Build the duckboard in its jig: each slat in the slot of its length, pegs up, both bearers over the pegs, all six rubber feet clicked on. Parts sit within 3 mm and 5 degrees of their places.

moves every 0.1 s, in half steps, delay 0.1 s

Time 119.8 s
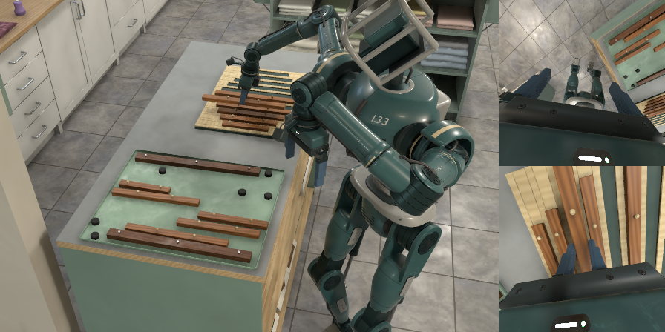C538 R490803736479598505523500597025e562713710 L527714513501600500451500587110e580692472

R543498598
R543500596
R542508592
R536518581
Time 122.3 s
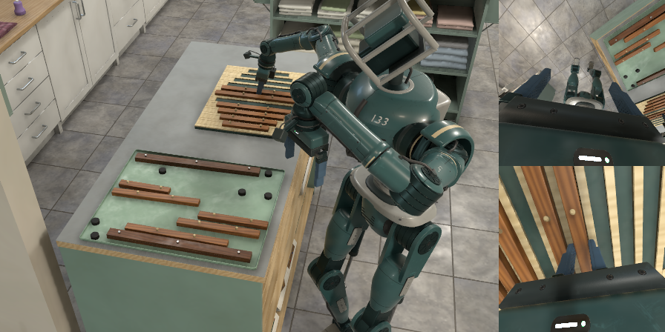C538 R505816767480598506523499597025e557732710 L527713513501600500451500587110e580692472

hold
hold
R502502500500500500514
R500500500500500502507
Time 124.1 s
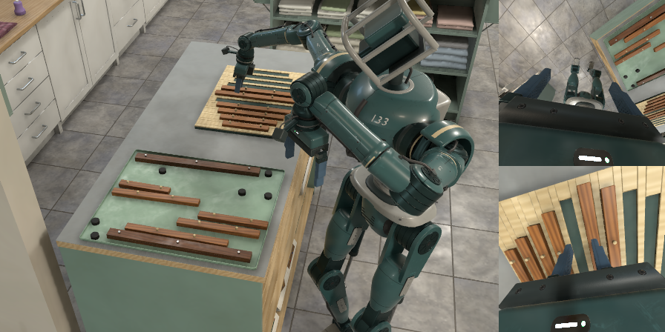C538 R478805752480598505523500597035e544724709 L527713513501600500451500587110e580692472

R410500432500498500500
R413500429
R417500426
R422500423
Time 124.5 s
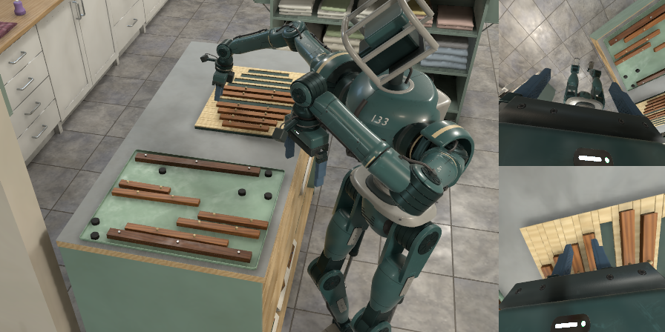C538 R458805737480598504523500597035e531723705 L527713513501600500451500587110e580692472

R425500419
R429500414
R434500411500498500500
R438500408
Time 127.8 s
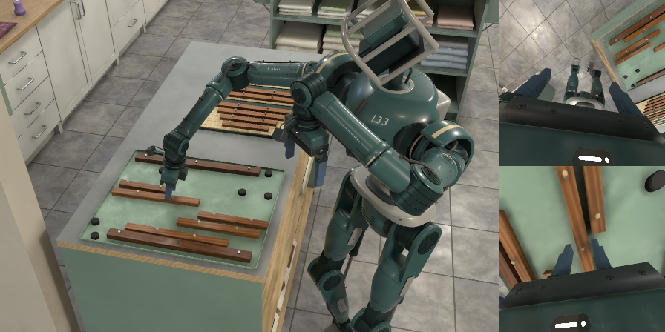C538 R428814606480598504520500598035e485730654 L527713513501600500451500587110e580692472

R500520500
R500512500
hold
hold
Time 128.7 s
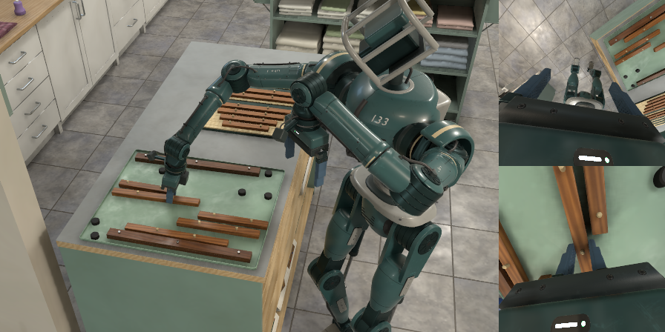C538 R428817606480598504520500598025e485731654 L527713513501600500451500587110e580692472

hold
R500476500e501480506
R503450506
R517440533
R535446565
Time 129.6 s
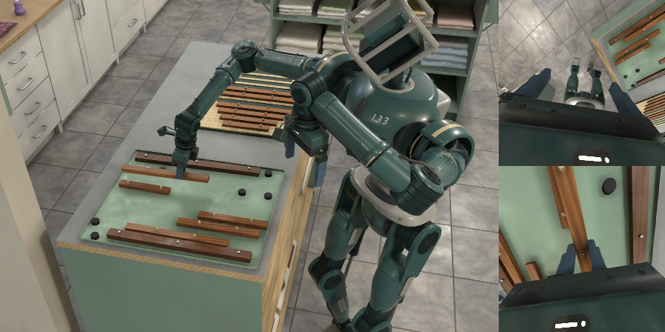C538 R439803626479598503520501598025e497724679 L527713513501600500451500587110e581691472

R553500596
R553500596500502500500
R553500596
R555500595
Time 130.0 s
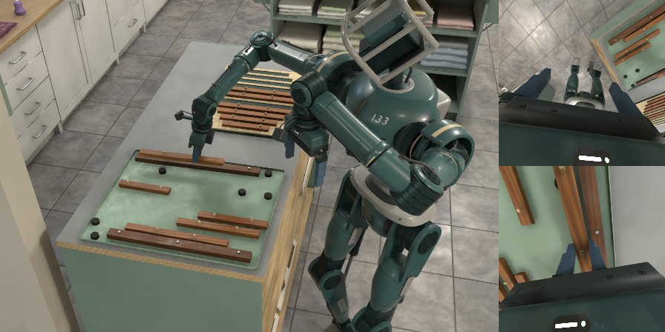C538 R450803647479598503521501598025e514724696 L527713513501600500451500587110e581691472

R555500597e591504550
R553498596e596506545
R553500596e595506537
R553500596e591504527
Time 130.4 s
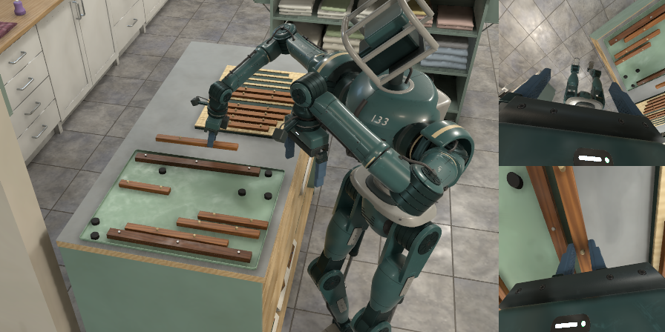C538 R462803668479598503521501598025e534724706 L527713513501600500451500587110e580691472

R553500596500502498500e590502521
R553500596e584500514
R553500598502502500500e581498509
R553500598
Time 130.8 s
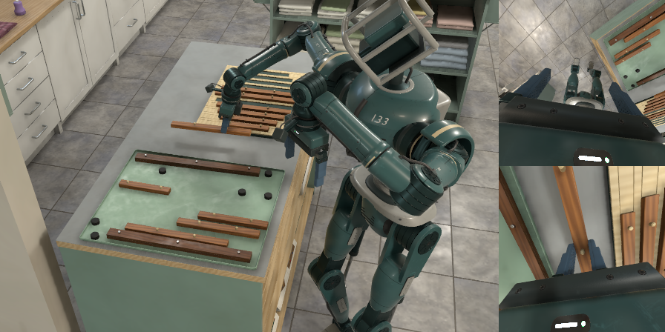C538 R474804689480598504522501598025e553724710 L527714513501600500451500587110e580692472

R553498596
R553498598
R551500596e560500495
R553500598500502500500e552504494
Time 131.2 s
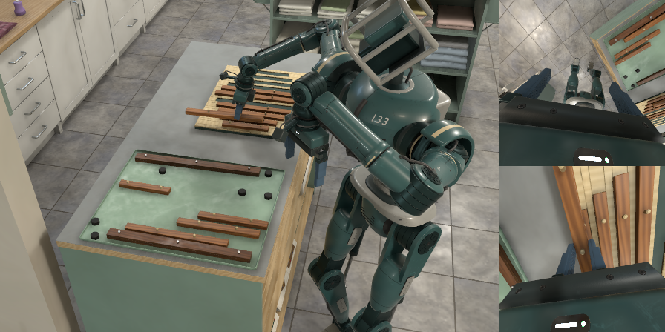C538 R485803711480598504522500598025e568723710 L527713513501600500451500587110e580691472

R553500598e542504494
R553498596e533506494
R553498596e531510492
R553500598
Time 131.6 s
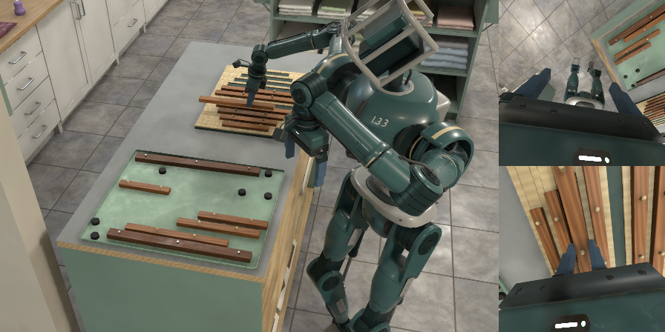C538 R497804732480598504523500597025e576725708 L527713513501600500451500587110e580691472

R553502596
R551502598502502500500
R551498598
R551500596
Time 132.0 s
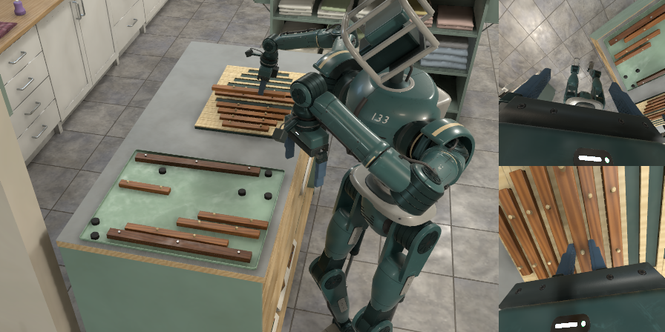C538 R509804753481598504524500597025e576728708 L527714513501600500451500587110e581691471

R550506592
R545516585502500502500
R529528557
R516532530
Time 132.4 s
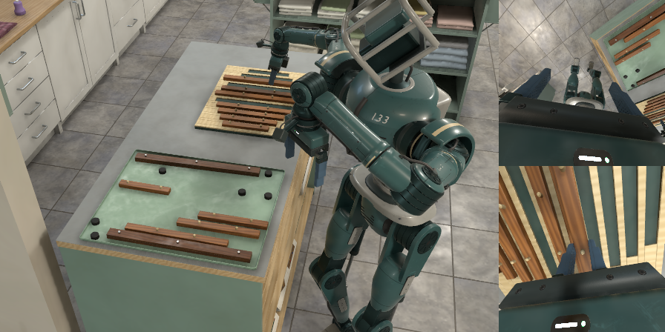C538 R519807772480598504524501597025e568734709 L527713513500600500451500587110e581691471

R504520511
hold
R500500500
hold
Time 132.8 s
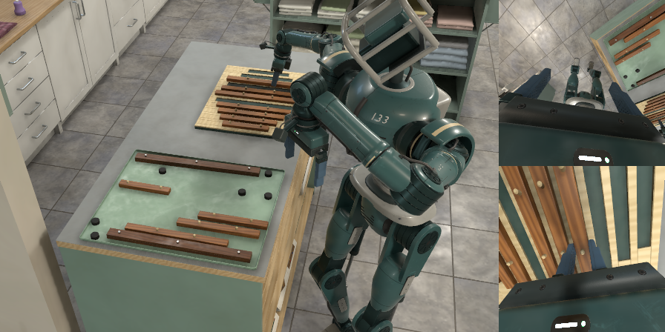C538 R520810774480598505523500597025e566736708 L527713513500600500451500587110e581691471

hold
R506512501511500494500
R510522500520500488500
R508520498515500491500
R502512500507500495500
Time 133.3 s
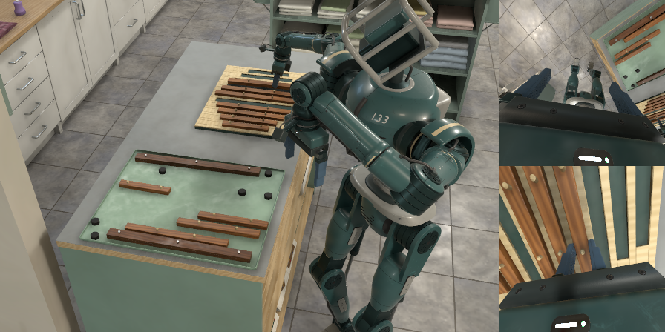C538 R521813774486598514523490597025e570735708 L527713513501600500451500587110e581691471

R496506501
R492504502
R490506502500500502500
R494508501501500504500
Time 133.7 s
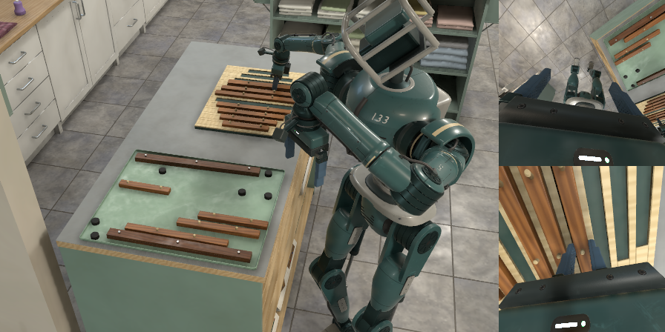C538 R520815775486598516523488596025e569736708 L527713513501600500451500587110e581691471

R497504494
R500506488496500503500
R503508493485500505500
R506506501477500506500
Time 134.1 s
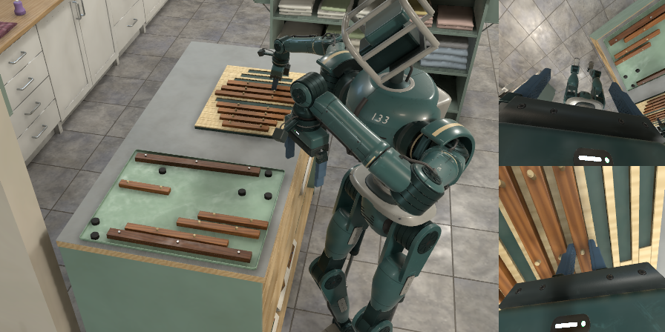C538 R520816774485598515523489597025e568737708 L527713513501600500451500587110e581691471

R506506501482500503500
R504504501
hold
hold
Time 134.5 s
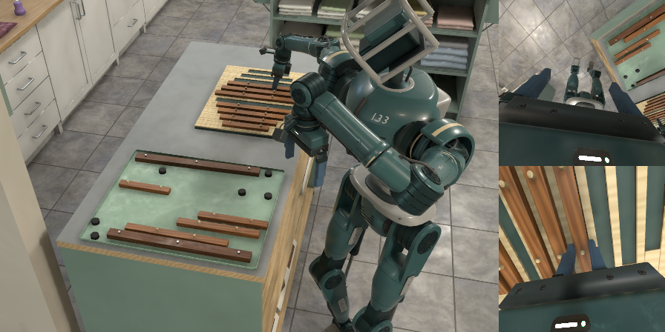C538 R521816774482598504523500597025e563739708 L527713513501600500451500587110e581691471

R502502500500500500514
R502500500500500500507
R500500500
hold
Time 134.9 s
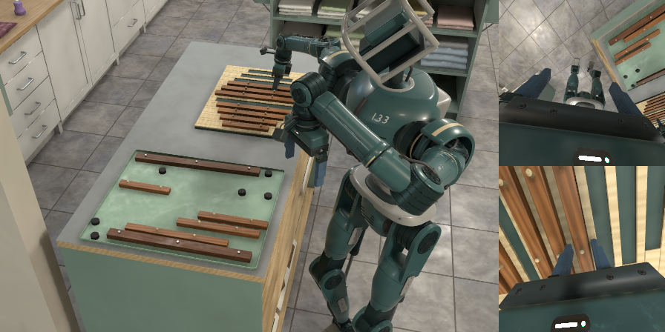C538 R521816774482598504523500597032e564739708 L527713513501600500451500587110e581691471

hold
hold
hold
R500476498
R494454491500500500485
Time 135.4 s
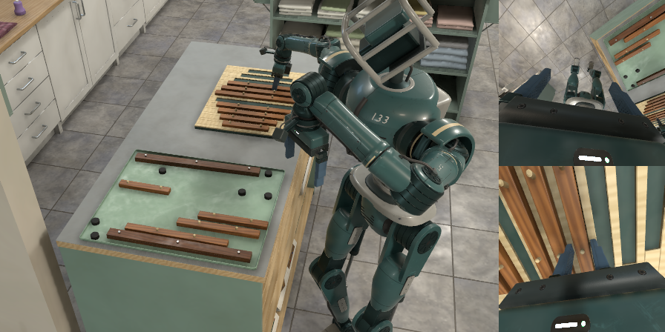C538 R521814774482598504523500597032e565738708 L527713513501600500451500587110e581691471

R483448463
R470456430
R461472412
R457488402498500500500
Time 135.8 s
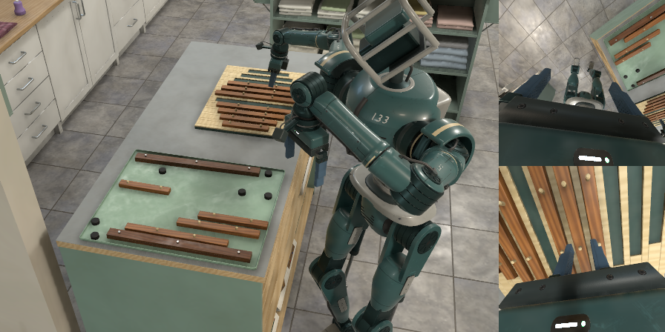C538 R515805761482598505523499597032e576729708 L527713513501600500451500587110e581691471

R454498401e518474499
R454500401e506474501
R456502400
R458502398
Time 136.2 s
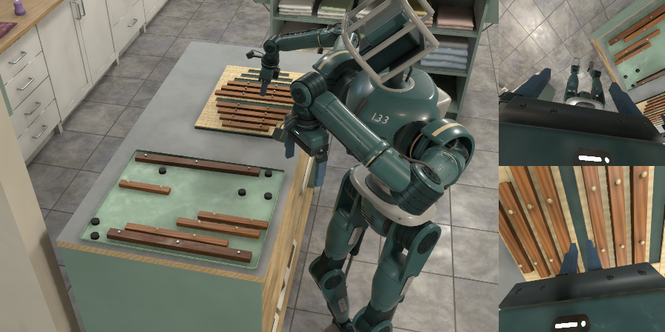C538 R505804740482598505524500597017e579724708 L527713513501600500451500587110e581691471

R458502400
R458500400
R458500400e473494507
R461500402e471500508
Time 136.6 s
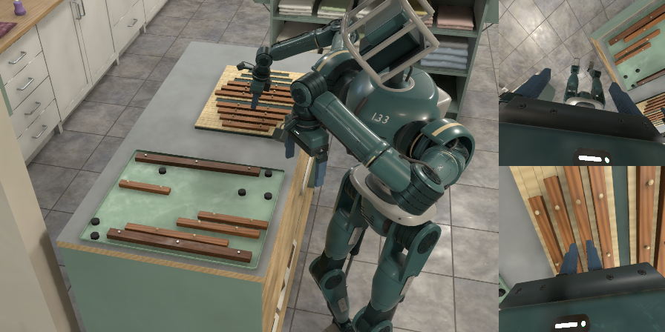C538 R496804718481598505523500597017e575721709 L527713513501600500451500587110e581691471

R460500400e463502509
R462500399e454506505
R462500399e448508506
R462500399e442510505
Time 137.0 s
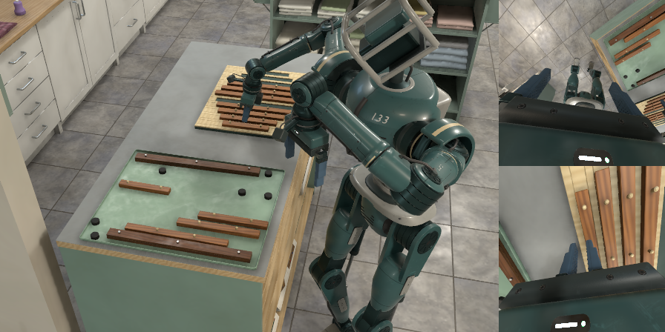C538 R488804696481598504523500597017e565722710 L527713513500600500451500587110e581691471

R462500399
R463500401
R464500399
R466500399
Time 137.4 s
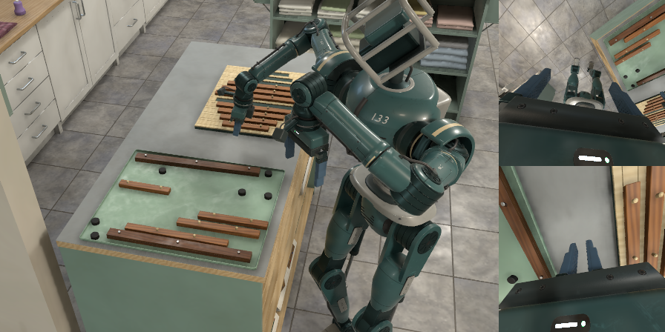C538 R479804673481598504523500597017e548723709 L527713513501600500451500587110e581691471

R466500399500500502500
R466500399
R468500398
R468500398
